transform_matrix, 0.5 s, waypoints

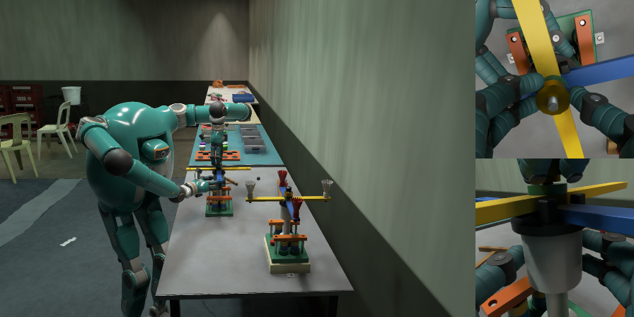R 393 136 945, 8 100 0, 100 -8 -1, 42, tips 0 -32 145, 12 28 147, -12 28 146. L 388 143 1019, 1 -1 -100, -42 91 -1, 21, tips 0 20 145, 12 -17 146, -12 -19 147. Base. Camera 1394 -1024 1506, -58 76 -29, 79 61 1
right matrix: 0.007 0.997 0.077 0.393 -0.001 -0.077 0.997 0.136 1.000 -0.007 0.000 0.945; gripper: 0.042; thumb: 0.000 -0.032 0.145; index: 0.012 0.028 0.147; middle: -0.012 0.028 0.146
left matrix: -0.909 -0.416 0.011 0.388 -0.416 0.909 -0.010 0.143 -0.006 -0.014 -1.000 1.019; gripper: 0.021; thumb: 0.000 0.020 0.145; index: 0.012 -0.017 0.146; middle: -0.012 -0.019 0.147
base: 0.000 0.000 0.000

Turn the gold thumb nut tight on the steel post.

right matrix: 0.006 0.997 0.075 0.392 0.000 -0.075 0.997 0.136 1.000 -0.006 0.000 0.945; gripper: 0.027; thumb: 0.000 -0.017 0.141; index: 0.012 0.017 0.144; middle: -0.012 0.018 0.144
left matrix: -0.316 -0.949 0.019 0.388 -0.949 0.316 -0.010 0.142 0.003 -0.021 -1.000 1.018; gripper: 0.029; thumb: 0.000 0.024 0.146; index: 0.012 -0.021 0.146; middle: -0.012 -0.023 0.147
